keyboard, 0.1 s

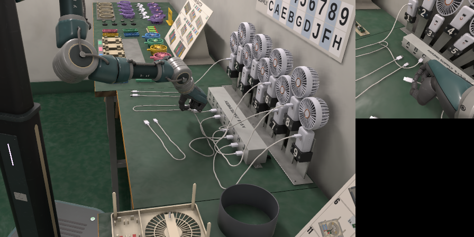R 65 625 1124, -19 96 19, 87 8 48, 0, tips 17 38 106, 19 52 107, 7 45 63, -10 43 56, -22 42 51. Base. Camera 1470, 2 51 86, 100 -4 0

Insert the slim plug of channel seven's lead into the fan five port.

> d6 r5 s1 k1 e8 j4 thumb 1 2 -1 index 0 -1 -1
